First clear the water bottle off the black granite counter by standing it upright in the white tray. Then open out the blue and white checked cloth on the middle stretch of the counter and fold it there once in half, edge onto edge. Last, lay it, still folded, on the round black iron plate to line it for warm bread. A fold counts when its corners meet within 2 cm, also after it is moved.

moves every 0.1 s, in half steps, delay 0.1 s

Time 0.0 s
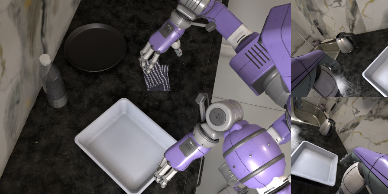C558 R519741435500600500416500446096t515488623i521606624m504606625r487607622e555743502 L527745352500600500584500554096t515512623i521394624m504394625r487393622e594711307

hold
R494502501497504502500
R481508504490514503500
R465516507482526508500
R448522510473538514500
R434528514465548516500
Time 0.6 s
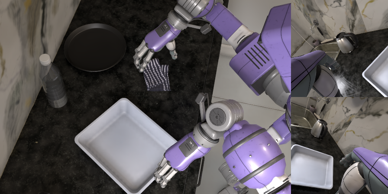C558 R513744436495599490409491459096t515488623i521606624m504606625r487607622e557746503 L527745352500600500584500554096t515512623i521394624m504394625r487393622e594711307

R428534515461554516500
R423536515458558520500
R425534514458558520500
R424536513458560520500
R424536513458558520500
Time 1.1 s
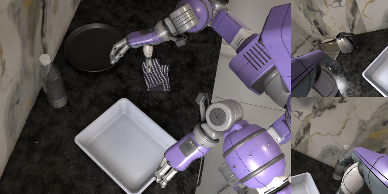C558 R492752439467588464406471517096t515488623i521606624m504606625r487607622e565759505 L527745352500600500584500554096t515512623i521394624m504394625r487393622e594711307

R423538511458558520500
R422538509458560520500e470470492
R422536509460560519500
R423538508460558519500
R422536506460558519500
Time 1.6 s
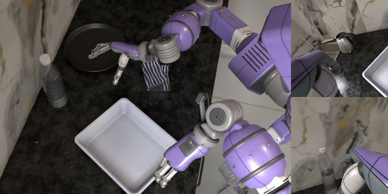C558 R467763441430561464441477577096t515488623i521606624m504606625r487607622e556750502 L527745352500600500584500554096t515512623i521394624m504394625r487393622e594711307

R423536508460558519500
R441526507470546516500e426418437
R466514502480528509500e458472460
R480510498487516505500e477512477 Le500500500
R484504500490512503500e485530486 Le500500500
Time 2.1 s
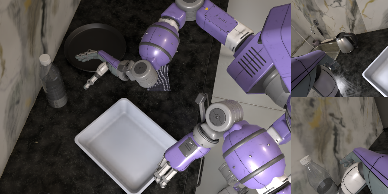C558 R454768443413545478473493596096t515488623i521606624m504606625r487607622e541734490 L527746352500600500584500554096t515512623i521394624m504394625r487393622e594711307

R483508503492512502500e487538489 Le498500501
R485508502493510504500e490536487
R487508501493510504500e490532487
R491504501495508503500e495526491
R496502500
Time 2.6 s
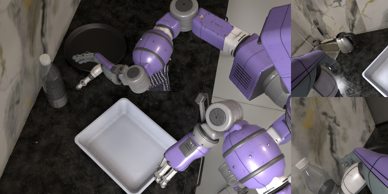C558 R449770443410541484483499598096t515488623i521606624m504606625r487607622e537743487 L527745352500600500584500554096t515512623i521394624m504394625r487393622e594712307

hold
hold
R498500501
R480508509t500505501i500495501m500495500r500495500
R460518515
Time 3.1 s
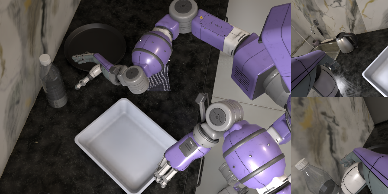C558 R447770444410540485484500599096t515489623i521604625m504605625r487605622e536745486 L527745352500600500584500554096t515512623i521394624m504394625r487393622e594711307

R446524504m500495500r500495500
R442526492499500498500i500499500
R438528490501500497500
R441528491
R449524493
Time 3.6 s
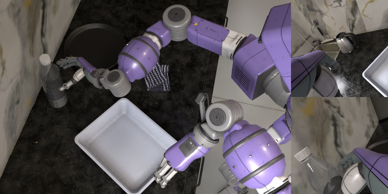C558 R431778444410542485484500599092t515493624i521600625m504600625r488601622e530747477 L527745352500600500584500554096t515512623i521394624m504394625r487393622e594711307

R464518494
R481508495
hold
R500500500
hold
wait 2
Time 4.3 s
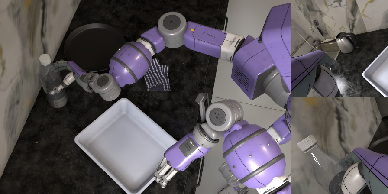C558 R426780443410542485483500599092t515493624i521600625m504600625r488601622e528748472 L527745352500600500584500554096t515512623i521394624m504394625r487393622e594711307

Rt500507500i500494500m500494500r500495500
Rt500513500i500488500m500489500r500489500
Rt500513500i500488500m500488500r500488500
Rt500512500i500489500m500488500r500488500
Rt500502500i500499500m500496500r500494500
Rt500510500i500498500m500500499
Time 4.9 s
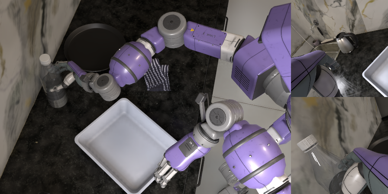C558 R426780443410542485483500599067t515505624i521586625m504588625r488586622e528748472 L527745352500600500584500554096t515512623i521394624m504394625r487393622e594711307

Rt501520499i500493500m500499499
Rt501526498i500489500m500496500r500497500
Rt501523498i500488500m500494500r500496500
Rt500523497i500485499m500490499
Ri499484499r500495500
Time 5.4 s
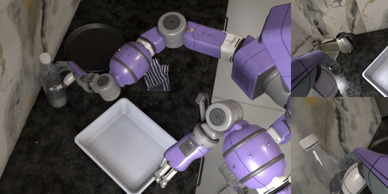C558 R426780443410542485483500599062t516510624i521586626m504588625r487585622e528748472 L527745352500600500584500554096t515512623i521394624m504394625r487393622e594711307

Ri499485499
Rt500522497i500486499r500495499
hold
R500496500
R502476499498500501500
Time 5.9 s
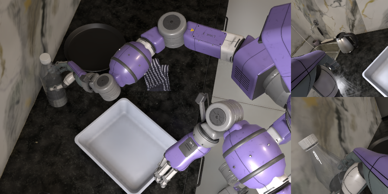C558 R426780443410542485483500599060t516510624i521584625m504586625r487583621e528748472 L527745352500600500584500554096t515512623i521394624m504394625r487393622e594711307

R503446498e503470510
R511414491499496503500e508452518
R524404481499490503500t503524497i499487499m500492500r501495500
R548432460498478501500
R570468438500466500500
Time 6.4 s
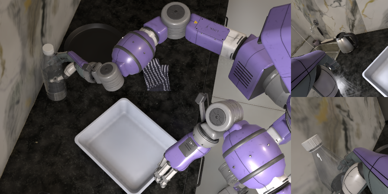C558 R432762438411540477475501597057t513511624i521582626m504585625r487583621e531739478 L527745352500600500584500554096t515512623i521394624m504394625r487393622e594712307

R582490426500460500500
R585498424500460500500t504524496
R586500421498458501500
R582502423498458501500
R583504421500458500500
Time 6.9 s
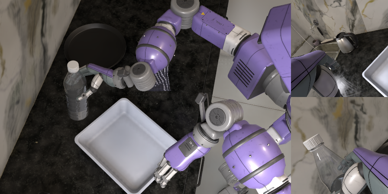C558 R453761418424540449444501583057t515511624i520582626m503584626r487583621e537739487 L527745352500600500584500554096t515512623i521394624m504394625r487393622e594712307

R582504423500460500500
R577516429500464500500
R566532438500472500500
R550550452500484500500
R534558468
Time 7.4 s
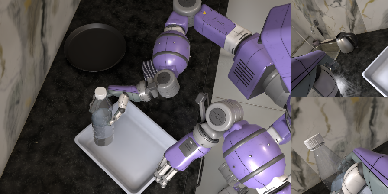C558 R474767399443540428421500562057t515511624i520582626m503584626r487583621e539740489 L527745352500600500584500554096t515512623i521394624m504394625r487393622e594712307

R521556481
R513544487e491526489
R506530494e498530497
R502520499501498497500
R499510503
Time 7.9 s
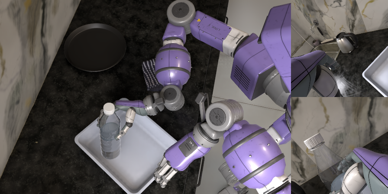C558 R478778394444540427420500561057t517512624i521582626m504584626r488583621e536746485 L527745352500600500584500554096t515512623i521394624m504394625r487393622e594711307

Rt500524496m501492498
hold
hold
R500498500500500500500t498524496i500487498m500493499
hold
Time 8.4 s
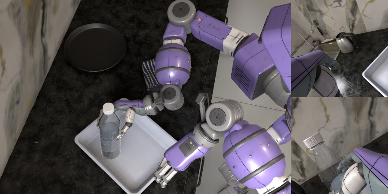C558 R478778395445540427420500560057t517512624i521582626m504584625r488582621e536746485 L527745352500600500584500554096t515512623i521394624m504394625r487393622e594712307

hold
hold
R500498500
hold
hold
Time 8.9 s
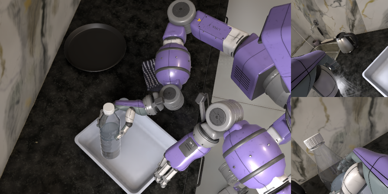C558 R478778394445540427420500560056t516512624i521582625m504584625r488582621e536746485 L527745352500600500584500554096t515512623i521394624m504394625r487393622e594712307

hold
hold
hold
hold
hold
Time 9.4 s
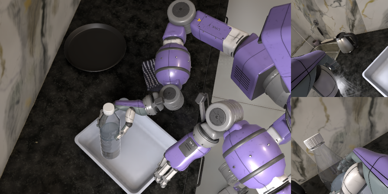C558 R478778394445540427420500560056t516512624i521582625m504584625r488582621e536746485 L527745352500600500584500554096t515512623i521394624m504394625r487393622e594712307

R500500500t499519497i500490499m500494499
Rt499507500i500496500m500498500r500499500
Rt500499500i500501500m500501500r500501500
hold
Rt501500500i500502500m500502500r500502500
Rt500499500i500502500m500502500r500503500
